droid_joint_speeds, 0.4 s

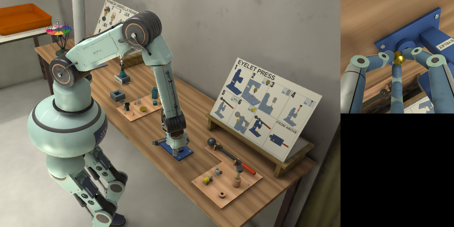R joints 13 45 114 56 33 -153, 408 8 785, 0 44 -90, 4 90 44, 18, tips 0 -14 146, 17 9 147, -16 8 146. Torso joints 288. Camera 536 -975 1689, -13 80 -59, 98 17 1

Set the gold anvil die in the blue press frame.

[-0.02, 0.02, -0.02, -0.01, 0.02, -0.05, 0.98, 0.000, 0.000, 0.000, 0.000, 0.000, 0.000, 0.000, 0.000, 0.000, 0.000]
